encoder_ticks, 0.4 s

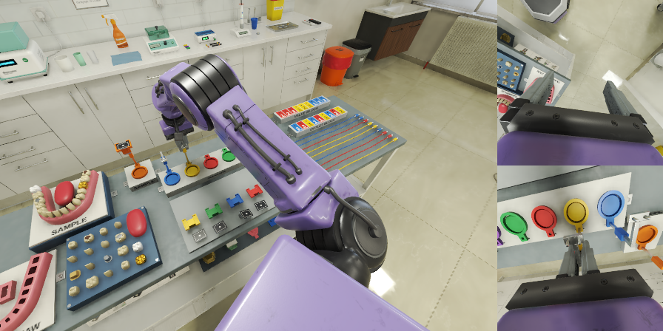R joints 122 2 -18 66 34 -62 19, 633 -365 120, 8 -3 -100, 37 93 0, 12. L joints 161 -17 -50 107 52 -89 -29, 380 447 343, 0 0 -100, 0 100 0, 94. Torso joints 826. Base. Head -53 48. Camera 98 -63 649, 40 -53 -75, -80 -61 0
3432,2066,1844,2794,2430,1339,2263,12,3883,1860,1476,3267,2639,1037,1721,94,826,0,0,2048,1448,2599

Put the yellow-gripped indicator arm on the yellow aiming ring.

3406,2072,1850,2791,2427,1371,2248,32,3883,1859,1476,3267,2638,1037,1721,94,826,0,0,2048,1449,2599
